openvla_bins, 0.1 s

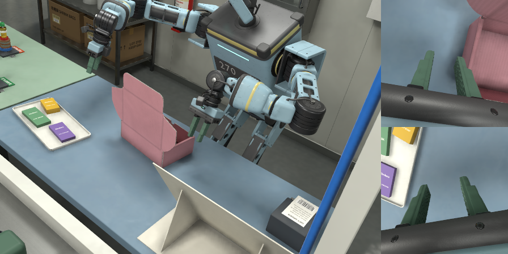R -399 -239 1609, -37 81 46, 23 -40 89, 45. L 17 31 1378, -37 90 22, -71 -43 56, 31. Base. Camera 933, 12 -82 -56

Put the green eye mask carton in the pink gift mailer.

126 127 128 128 128 128 105 129 128 128 128 128 128 73 128 128 128
